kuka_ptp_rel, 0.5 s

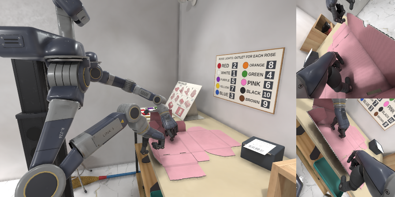R joints 97 35 -117 129 24 -72 14, 360 -156 47, 0 0 -100, 93 37 0, 30, tips 16 16 107, 16 78 108, 6 44 74, -10 40 66, -21 39 60. L joints 33 68 -102 78 94 -41 -54, 502 30 -1, 18 0 -98, -4 100 0, 29, tips 16 -17 107, 16 -77 107, 6 -44 74, -10 -40 66, -22 -39 60. Torso joints 565. Base. Camera 229 -733 414, 19 96 -21, 98 -20 -2

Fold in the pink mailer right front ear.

R: PTP_REL {A1 -14.95, A2 0.96, A3 17.24, A4 -11.22, A5 11.85, A6 2.10, A7 -11.67}
R: GRIP(30.0)
L: PTP_REL {A1 0.00, A2 -0.05, A3 -0.01, A4 -0.04, A5 -0.01, A6 0.02, A7 -0.05}
L: GRIP(31.3)
L: SET_index({index_x -1.0, index_y 0.2, index_z 1.1})
